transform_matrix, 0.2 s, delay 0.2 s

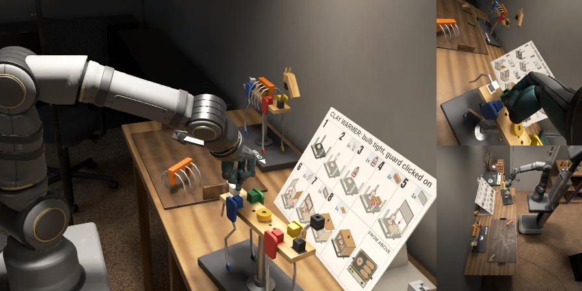R 450 -23 232, 0 -1 -100, 86 50 0, 0, tips 18 37 67, 15 41 105, 5 37 63. Base. Camera 124 -856 761, 29 85 -44, 95 -32 0
matrix: -0.503 0.864 0.004 0.450 0.864 0.503 -0.007 -0.023 -0.008 0.000 -1.000 0.232; gripper: 0.000; thumb: 0.018 0.037 0.067; index: 0.015 0.041 0.105; middle: 0.005 0.037 0.063
base: 0.000 0.000 0.000

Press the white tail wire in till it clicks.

matrix: -0.510 0.860 -0.003 0.456 0.860 0.510 0.000 0.013 0.001 -0.003 -1.000 0.233; thumb: 0.018 0.038 0.068; middle: 0.005 0.036 0.063
